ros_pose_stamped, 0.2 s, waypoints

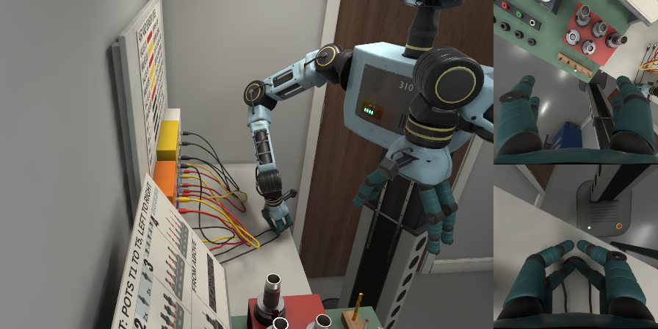R 216 -235 821, -30 1 -95, 4 100 0, 3, tips 19 -10 131, 19 9 131, -19 8 130, -19 -8 130. L 471 271 1305, 0 0 -100, 0 -100 0, 112, tips 19 66 131, 19 -66 131, -19 -66 131, -19 66 131. Base. Camera 952 484 1646, -54 -68 -49, -80 60 5
right_pose: {position: {x: 0.2161, y: -0.2347, z: 0.8205}, orientation: {x: -0.021, y: -0.988, z: -0.003, w: 0.152}}
right_gripper: {position: 0.0030}
right_thumb: {thumb_x: 0.0186, thumb_y: -0.0098, thumb_z: 0.1308}
right_index: {index_x: 0.0186, index_y: 0.0095, index_z: 0.1312}
right_middle: {middle_x: -0.0186, middle_y: 0.0082, middle_z: 0.1303}
right_ring: {ring_x: -0.0186, ring_y: -0.0080, ring_z: 0.1303}
left_pose: {position: {x: 0.4712, y: 0.2709, z: 1.3046}, orientation: {x: 1.000, y: 0.000, z: -0.001, w: 0.001}}
left_gripper: {position: 0.1117}
left_thumb: {thumb_x: 0.0186, thumb_y: 0.0661, thumb_z: 0.1310}
left_index: {index_x: 0.0186, index_y: -0.0661, index_z: 0.1310}
left_middle: {middle_x: -0.0186, middle_y: -0.0661, middle_z: 0.1310}
left_ring: {ring_x: -0.0186, ring_y: 0.0661, ring_z: 0.1310}
base: {forward: 0.0000, left: 0.0000, turn_left: 0.000}

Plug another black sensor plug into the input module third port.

right_pose: {position: {x: 0.1846, y: -0.2335, z: 0.8193}, orientation: {x: -0.022, y: -0.988, z: -0.003, w: 0.156}}
right_thumb: {thumb_x: 0.0186, thumb_y: -0.0097, thumb_z: 0.1309}
right_index: {index_x: 0.0186, index_y: 0.0096, index_z: 0.1306}
right_middle: {middle_x: -0.0186, middle_y: 0.0094, middle_z: 0.1307}
right_ring: {ring_x: -0.0186, ring_y: -0.0105, ring_z: 0.1313}
left_pose: {position: {x: 0.4716, y: 0.2709, z: 1.3046}, orientation: {x: 1.000, y: 0.000, z: -0.001, w: 0.000}}
base: {forward: 0.0002, left: -0.0001, turn_left: 0.000}
